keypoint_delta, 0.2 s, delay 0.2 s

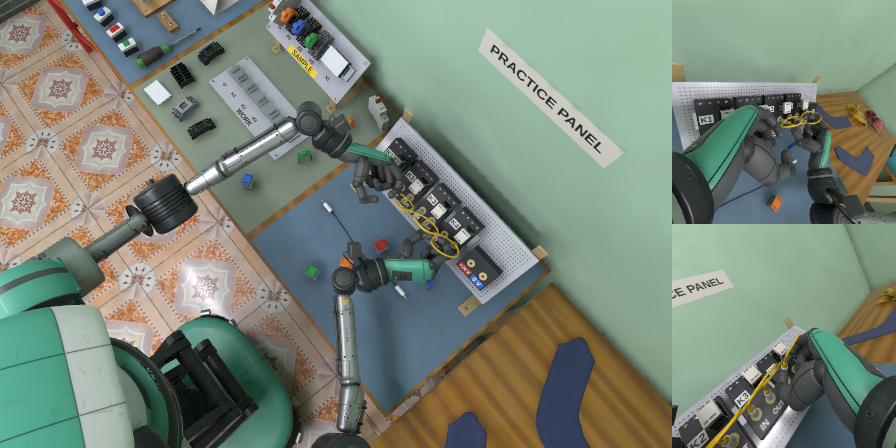R 213 966 284, 61 20 76, 78 -31 -54, 1, tips 17 34 106, 19 56 108, 6 45 65, -10 42 58, -22 41 52. L 94 908 336, 24 47 -85, -90 -23 -38, 11, tips 17 -29 107, 18 -65 108, 6 -44 74, -10 -40 66, -22 -39 60. Base. Camera 1125, 0 95 30, 100 0 0

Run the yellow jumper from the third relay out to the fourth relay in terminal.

R501503500505496498498498503t500503499i501495498m500500500r500500500l501500501 L500500500t500500500i500500500m500500500r500500499l500500500 B500500500
